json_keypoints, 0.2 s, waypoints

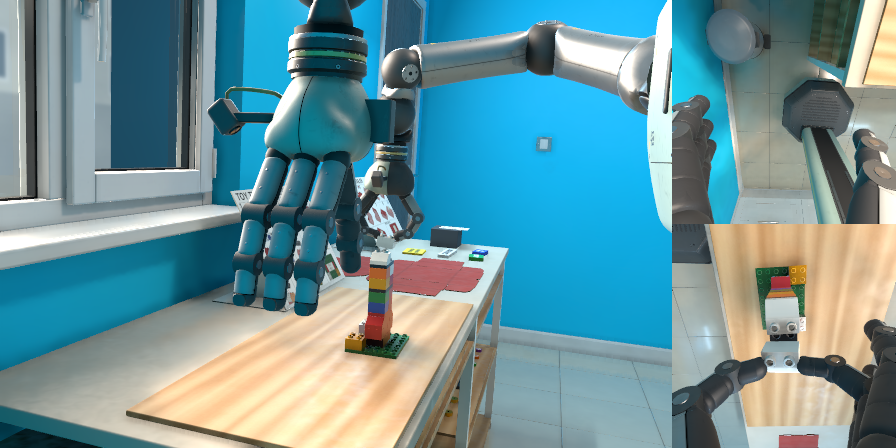R 534 -369 210, 1 0 -100, 99 10 1, 25, tips 0 -24 130, 23 78 145, 0 19 130, -23 84 143. L 395 290 279, 0 0 -100, 0 -100 0, 126, tips 0 76 145, 23 -74 147, 0 -74 147, -23 -74 147. Base. Camera 214 725 373, 36 -93 -12, -93 -36 5
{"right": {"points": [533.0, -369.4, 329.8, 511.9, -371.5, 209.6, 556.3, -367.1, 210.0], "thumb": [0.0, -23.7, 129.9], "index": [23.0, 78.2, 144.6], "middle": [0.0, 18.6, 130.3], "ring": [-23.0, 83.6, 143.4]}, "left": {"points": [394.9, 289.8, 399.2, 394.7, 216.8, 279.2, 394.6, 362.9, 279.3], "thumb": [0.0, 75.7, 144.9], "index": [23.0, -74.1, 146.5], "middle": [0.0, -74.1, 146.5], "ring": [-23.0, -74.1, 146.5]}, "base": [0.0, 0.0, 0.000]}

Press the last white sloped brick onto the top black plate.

{"right": {"points": [534.7, -369.6, 330.5, 520.5, -370.7, 210.5, 550.2, -367.5, 210.6], "thumb": [0.0, -2.7, 116.7], "index": [23.0, 77.8, 144.7], "middle": [0.0, -10.6, 110.0], "ring": [-23.0, 88.4, 139.7]}, "left": {"points": [394.8, 289.3, 399.3, 394.7, 216.3, 279.3, 394.7, 362.4, 279.4]}, "base": [0.0, 0.8, 0.000]}
